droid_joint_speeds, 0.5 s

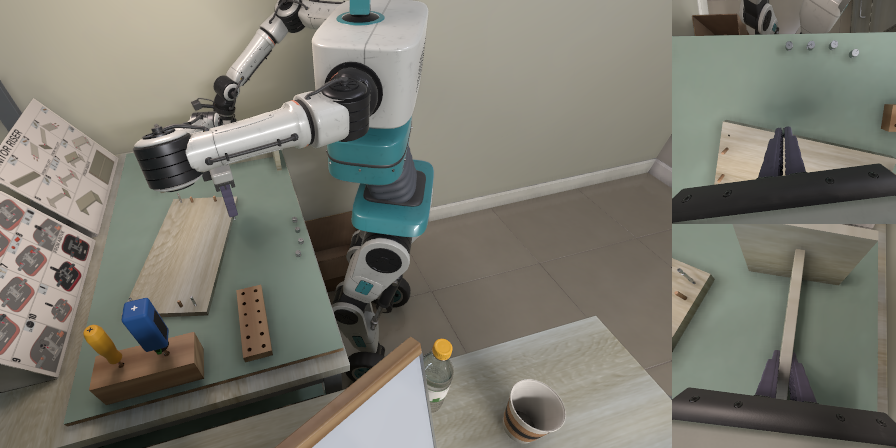R joints 92 20 -127 76 -89 37 30, 596 -104 799, 30 17 -94, 50 -87 0, 16. L joints 91 44 -110 115 82 -72 -71, 390 182 849, 0 1 -100, -60 80 1, 5. Torso joints 383. Base. Camera -105 863 1534, 20 -69 -69, -97 -25 -4

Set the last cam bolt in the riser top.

[0.01, 0.00, 0.00, 0.01, 0.00, 0.01, 0.00, 1.00, -0.08, -0.71, 0.11, -0.76, 0.20, -0.02, -0.06, 1.00, -0.004, 0.000, 0.000, 0.000]
